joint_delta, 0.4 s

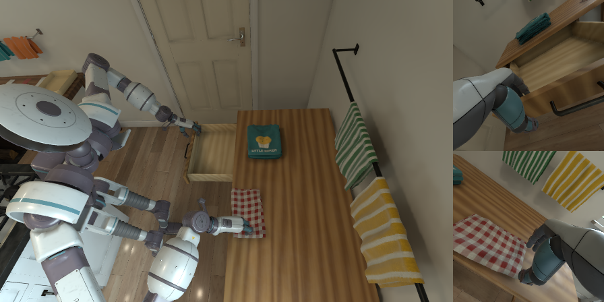R joints 91 52 -82 126 26 -74 76, 664 -121 868, 13 2 -99, 99 7 13, 62, tips 22 16 153, 30 99 155, 6 99 155. L joints 108 122 -134 129 -11 -19 85, 296 558 734, 12 1 -99, -98 -14 -12, 60, tips 21 -18 154, 30 -98 154, 6 -99 155. Torso joints 437. Base. Camera 759 -404 1886, -15 57 -81, 99 9 -12

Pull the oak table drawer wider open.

R500501500500500501500499t500500500i500500500m500500500 L456492554518535489495496t500500500i500500500m500508499 B500500500
